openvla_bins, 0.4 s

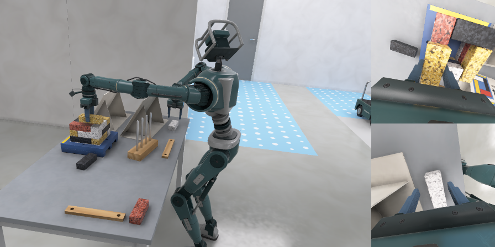R -78 -49 2069, -9 92 37, 97 16 -16, 70. L -514 -30 1568, -8 93 36, 11 -35 93, 45. Base. Camera 794, 8 -93 -37

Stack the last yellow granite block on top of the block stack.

128 128 128 128 128 128 162 122 128 132 128 128 128 81 128 128 128
